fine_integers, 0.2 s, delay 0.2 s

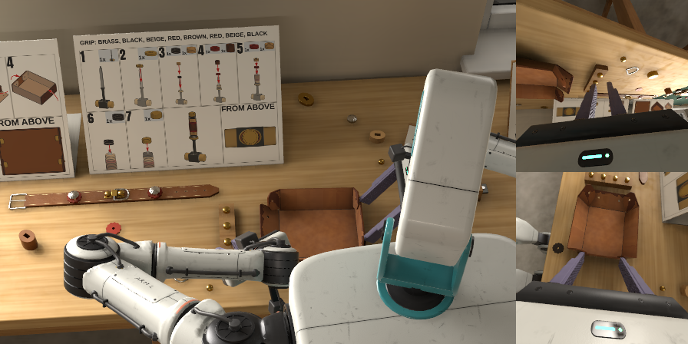R 472 -65 53, 6 51 -86, 99 -13 0, 84. L 429 221 62, 65 27 -71, -39 92 0, 25. Base. Camera -490 271 1407, 63 -7 -77, -14 -99 -2
47196,-6465,5285,-20473,-18019,-5669,8382,42881,22149,6230,-4751,23151,1914,2500,0,0,0

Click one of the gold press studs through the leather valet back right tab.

47136,-6513,4429,-20595,-18069,-5490,8383,43878,22384,3703,-4698,23119,2015,2500,-3,1,1
